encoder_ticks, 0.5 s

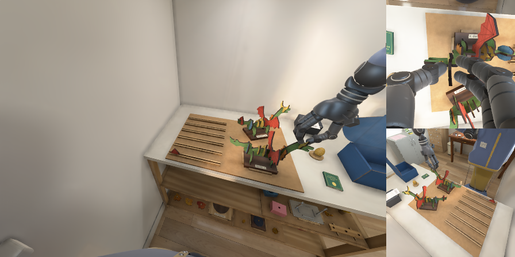R joints 139 54 -127 121 -72 29 65, 627 -308 212, -1 16 -99, 1 99 16, 13, tips 0 -18 176, 15 17 178, -15 17 178. Torso joints 573. Base. Camera 136 18 579, 73 23 -64, 29 -96 -1
3624,2659,605,3428,1234,2382,2790,13,0,-18,176,15,17,178,-15,17,178,573,0,0,2048

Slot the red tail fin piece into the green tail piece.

3640,2656,616,3419,1214,2406,2780,14,0,-19,176,15,18,178,-15,17,178,573,0,0,2048
